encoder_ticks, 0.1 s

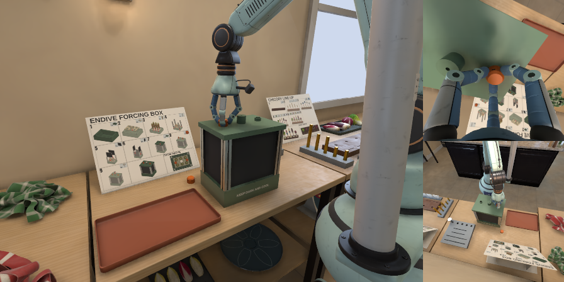R joints -22 6 112 -3 53 -53, 379 154 276, 2 2 -100, 24 97 3, 24, tips 0 -17 144, 19 11 145, -19 10 145. Torso joints 274. Base. Camera -175 555 449, 80 -50 -34, -54 -84 0
1800,2113,3323,2018,2654,1443,24,0,-17,144,19,11,145,-19,10,145,274,0,0,2048

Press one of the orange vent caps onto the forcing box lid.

1800,2114,3323,2018,2653,1443,21,0,-19,144,20,12,145,-20,11,146,274,0,0,2048
